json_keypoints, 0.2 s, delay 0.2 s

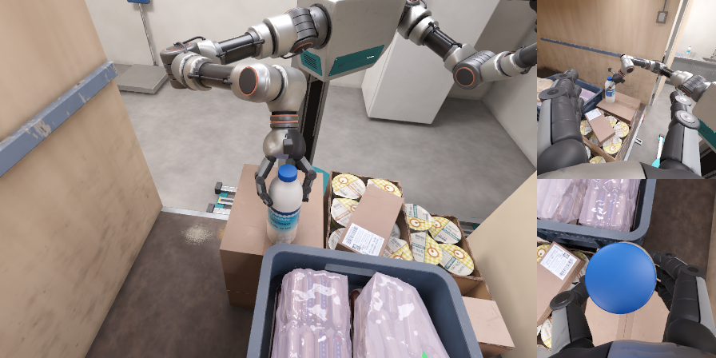R 486 -598 1038, 50 -28 -82, -48 -88 0, 68, tips 0 -45 145, 23 36 146, 0 41 146, -23 39 147. L 534 -70 1367, -30 -95 -7, -96 30 1, 126, tips 0 76 145, 23 -74 147, 0 -74 147, -23 -74 147. Base. Camera 785 -865 1502, -56 41 -72, 56 83 4
{"right": {"points": [426.1, -564.4, 1136.2, 507.6, -559.0, 1037.8, 465.2, -636.5, 1038.0], "thumb": [0.0, -44.9, 145.1], "index": [23.0, 36.0, 146.1], "middle": [0.0, 41.1, 146.4], "ring": [-23.0, 39.5, 146.5]}, "left": {"points": [569.4, 44.2, 1375.7, 464.2, -48.5, 1367.8, 603.8, -91.7, 1366.8], "thumb": [0.0, 75.8, 144.9], "index": [23.0, -74.1, 146.5], "middle": [0.0, -74.1, 146.5], "ring": [-23.0, -74.1, 146.5]}, "base": [0.0, 0.0, 0.000]}

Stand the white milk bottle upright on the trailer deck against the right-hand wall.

{"right": {"points": [406.1, -579.8, 1179.6, 483.7, -587.3, 1081.2, 442.9, -648.7, 1081.3], "thumb": [0.0, -15.2, 139.2], "index": [23.0, 22.3, 143.5], "middle": [0.0, 22.6, 143.6], "ring": [-23.0, 20.6, 143.7]}, "left": {"points": [569.1, 44.2, 1375.9, 463.9, -48.5, 1368.0, 603.5, -91.7, 1367.0]}, "base": [0.1, 0.1, 0.000]}
